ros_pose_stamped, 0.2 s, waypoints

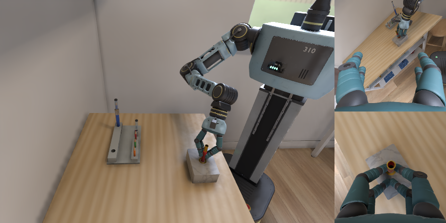R 501 -81 71, 52 16 -84, 30 -95 0, 5, tips 18 -9 130, 19 12 131, -19 4 129, -19 -5 129. L 405 238 320, 43 -70 -57, -88 -19 -43, 112, tips 19 66 131, 19 -66 131, -19 -66 131, -19 66 131. Base. Camera 957 97 551, -64 -52 -56, -67 74 8
right_pose: {position: {x: 0.5011, y: -0.0807, z: 0.0715}, orientation: {x: -0.948, y: -0.147, z: -0.279, w: 0.042}}
right_gripper: {position: 0.0053}
right_thumb: {thumb_x: 0.0185, thumb_y: -0.0092, thumb_z: 0.1296}
right_index: {index_x: 0.0186, index_y: 0.0123, index_z: 0.1306}
right_middle: {middle_x: -0.0186, middle_y: 0.0044, middle_z: 0.1294}
right_ring: {ring_x: -0.0186, ring_y: -0.0045, ring_z: 0.1295}
left_pose: {position: {x: 0.4053, y: 0.2378, z: 0.3196}, orientation: {x: 0.623, y: -0.629, z: 0.452, w: 0.110}}
left_gripper: {position: 0.1117}
left_thumb: {thumb_x: 0.0186, thumb_y: 0.0661, thumb_z: 0.1310}
left_index: {index_x: 0.0186, index_y: -0.0662, index_z: 0.1310}
left_middle: {middle_x: -0.0186, middle_y: -0.0662, middle_z: 0.1310}
left_ring: {ring_x: -0.0186, ring_y: 0.0662, ring_z: 0.1310}
base: {forward: 0.0000, left: 0.0000, turn_left: 0.000}

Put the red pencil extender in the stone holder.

right_pose: {position: {x: 0.5016, y: -0.0813, z: 0.0736}, orientation: {x: -0.951, y: -0.147, z: -0.270, w: 0.041}}
right_gripper: {position: 0.0000}
right_thumb: {thumb_x: 0.0180, thumb_y: 0.0236, thumb_z: 0.1067}
right_index: {index_x: 0.0186, index_y: -0.0346, index_z: 0.0879}
right_middle: {middle_x: -0.0186, middle_y: -0.0367, middle_z: 0.0887}
right_ring: {ring_x: -0.0186, ring_y: 0.0367, ring_z: 0.0888}
left_pose: {position: {x: 0.4073, y: 0.2376, z: 0.3192}, orientation: {x: 0.623, y: -0.629, z: 0.451, w: 0.109}}
